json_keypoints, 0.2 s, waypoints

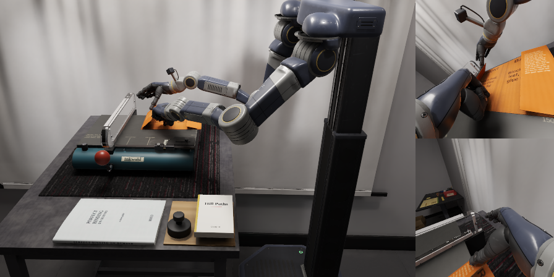R 686 -257 142, 67 32 -67, 59 -77 23, 96, tips 16 -13 123, 21 106 124, 4 106 125, -13 107 122, -28 104 102. L 579 -88 105, 24 -39 -89, -46 76 -46, 0, tips 21 -44 80, 17 -48 125, 6 -44 75, -10 -40 66, -22 -39 60. Base. Camera 366 1278 690, 2 -90 -43, -100 -3 0
{"right": {"points": [605.5, -295.3, 222.4, 651.5, -212.4, 128.7, 720.4, -301.9, 155.3], "thumb": [16.5, -12.6, 122.8], "index": [21.1, 105.7, 124.2], "middle": [4.0, 106.4, 125.3], "ring": [-12.5, 106.7, 121.6], "little": [-28.1, 104.4, 102.2]}, "left": {"points": [549.7, -41.4, 211.5, 573.9, -80.9, 100.4, 583.1, -96.1, 109.6], "thumb": [20.8, -44.3, 80.1], "index": [17.1, -48.4, 124.7], "middle": [6.4, -44.0, 74.7], "ring": [-10.2, -39.8, 66.3], "little": [-22.4, -39.1, 59.5]}, "base": [0.0, 0.0, 0.000]}

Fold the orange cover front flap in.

{"right": {"points": [600.6, -272.5, 222.2, 647.9, -202.1, 119.3, 707.7, -297.6, 146.9], "thumb": [16.1, -13.6, 122.5], "index": [21.1, 105.6, 124.3], "ring": [-12.6, 106.7, 121.6]}, "left": {"points": [549.6, -42.5, 207.7, 573.3, -81.4, 96.2, 582.4, -96.7, 105.3], "thumb": [21.5, -44.7, 80.9], "index": [17.2, -47.0, 124.5], "middle": [6.4, -44.0, 74.6], "ring": [-10.2, -39.8, 66.2], "little": [-22.2, -38.7, 60.1]}, "base": [-0.1, 0.0, 0.000]}
